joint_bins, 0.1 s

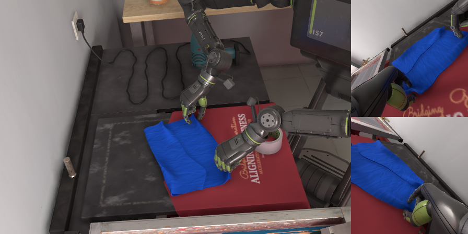R joints 62 67 -90 126 25 -74 97, 427 -286 16, 5 3 -100, 92 -40 3, 8, tips 16 32 123, 16 65 124, 6 43 68, -9 40 60, -21 40 55. L joints 75 16 -98 86 -133 46 -128, 524 -67 16, 1 -7 -100, -81 58 -5, 9, tips 16 -30 123, 16 -64 124, 6 -43 66, -10 -40 59, -21 -40 53. Torso joints 396. Camera 1164 428 946, -50 -55 -66, -68 72 -8

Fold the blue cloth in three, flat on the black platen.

128 128 128 127 128 128 128 47 128 121 128 128 135 129 128 128 132 128 127 132 128 127 131 128 128 128 128 128 128 128 29 127 129 129 127 127 129 128 129 129 128 128 129 128 129 129 128
